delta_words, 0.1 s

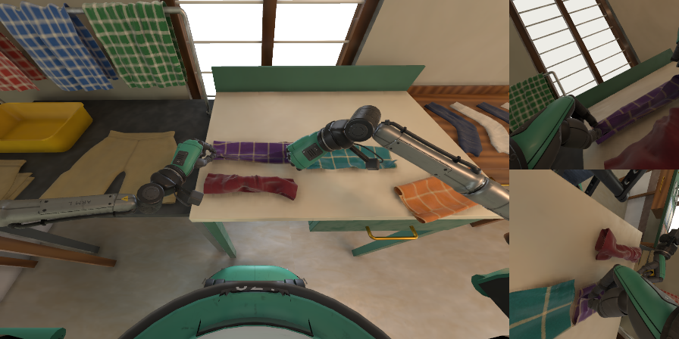R 130 411 345, -8 70 71, -74 44 -51, 0, tips 12 41 125, 17 52 126, 7 45 63, -10 43 56, -22 42 51. L -133 410 349, 36 72 59, -13 67 -73, 0, tips 15 -41 124, 16 -54 126, 6 -45 63, -10 -43 56, -22 -42 51. Base. Head 0 48. Camera 1292, 0 82 58, 100 0 0

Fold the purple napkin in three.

R down 1 near 1 tipaway 0t504515495i502486495m500500500r500500500l500500500 L down 1 tipaway 0t501488496i502513495m500500500r500500500l501501500 B500500500
